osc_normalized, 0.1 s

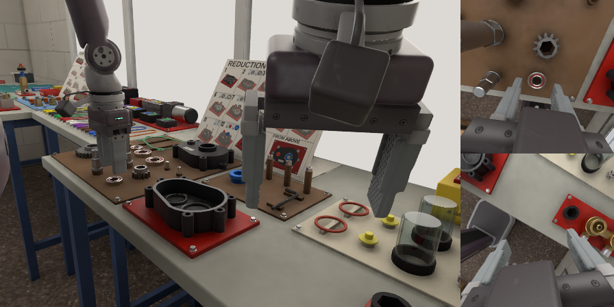R 308 -431 1058, 23 19 -95, 65 -76 0, 94. L 356 85 930, 1 0 -100, 1 -100 0, 50. Base. Camera 82 -561 1168, 66 69 -30, 73 -69 3

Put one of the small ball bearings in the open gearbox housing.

[0.000, 0.000, 0.000, 0.000, 0.000, 0.000, -1.00, 0.003, 0.000, -0.047, 0.000, 0.000, 0.000, -0.05, 0.000, 0.000, 0.000]
